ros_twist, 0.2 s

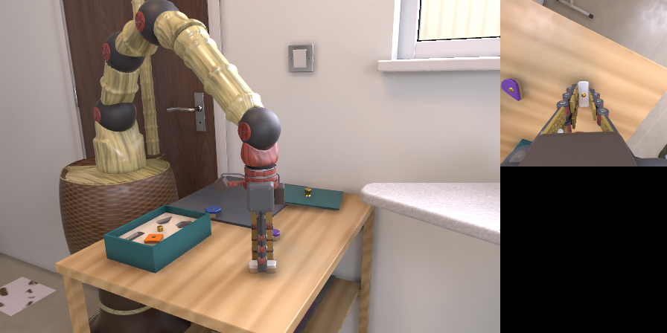R 709 -161 30, -1 0 -100, 54 -84 0, 21. Camera 1128 -768 436, -57 78 -27, 81 58 -3

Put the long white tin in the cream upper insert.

twist: {linear: {x: -0.026, y: -0.009, z: 0.165}, angular: {x: 0.01, y: -0.02, z: 0.31}}
gripper: {position: 0.013}
